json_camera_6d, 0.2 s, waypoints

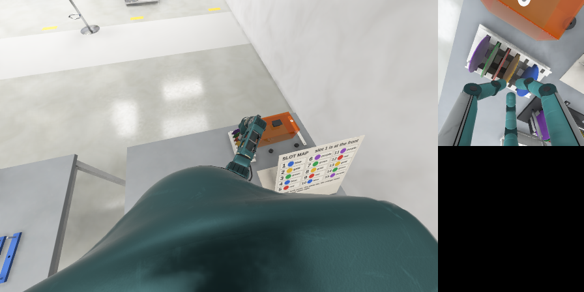R 156 -52 899, 0 46 89, 24 86 -44, 20, tips 0 -18 152, 16 9 153, -16 9 153. Base. Camera 1719, 0 -45 -89
{"arm": {"position": [0.156, -0.052, 0.899], "rotation": [0.972, -0.209, 0.110, 0.236, 0.865, -0.443], "gripper": 0.020, "thumb": [0.000, -0.018, 0.152], "index": [0.016, 0.009, 0.153], "middle": [-0.016, 0.009, 0.153]}, "base": [0.000, 0.000, 0.000]}

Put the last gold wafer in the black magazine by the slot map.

{"arm": {"position": [0.158, -0.050, 0.908], "rotation": [0.972, -0.210, 0.106, 0.235, 0.869, -0.435], "gripper": 0.021, "thumb": [0.000, -0.019, 0.153], "index": [0.016, 0.009, 0.153], "middle": [-0.016, 0.009, 0.153]}, "base": [0.000, 0.000, -0.001]}
